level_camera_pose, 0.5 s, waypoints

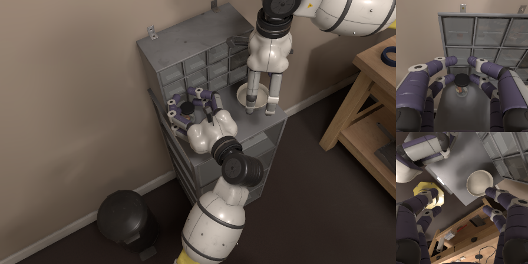R 153 754 605, 0 100 0, 18 0 98, 132, tips 30 -79 234, 29 78 235, -29 78 235, -29 -78 235. L -92 807 606, -48 21 85, 87 0 50, 27, tips 29 27 232, 29 -25 231, -29 -34 234, -29 36 234. Camera 915, -6 86 52, 100 6 0
R538689401500600500518500598132t500500500i500500500m500500500r500500500 L477702402452521585587500550027t500500500i500500500m500500500r500500500

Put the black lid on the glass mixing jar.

R538689401500600500518500598131 L477702402452521585587500550062t500517503i500481504m500490501r500509501
